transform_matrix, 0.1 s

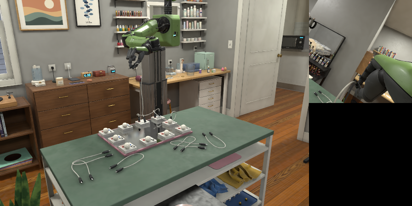R 393 -776 1233, 6 -60 -80, -9 -80 60, 1, tips 13 36 124, 16 59 124, 7 45 65, -10 42 59. Base. Camera 1286 -1674 1415, -61 73 -29, 77 64 -2
matrix: 0.994 -0.087 0.063 0.393 -0.031 -0.797 -0.603 -0.776 0.103 0.597 -0.795 1.233; gripper: 0.001; thumb: 0.013 0.036 0.124; index: 0.016 0.059 0.124; middle: 0.007 0.045 0.065; ring: -0.010 0.042 0.059
base: 0.000 0.000 0.000

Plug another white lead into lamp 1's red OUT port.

matrix: 0.973 -0.213 0.086 0.378 -0.117 -0.784 -0.609 -0.800 0.197 0.583 -0.788 1.231; gripper: 0.000; thumb: 0.013 0.040 0.123; index: 0.017 0.055 0.123
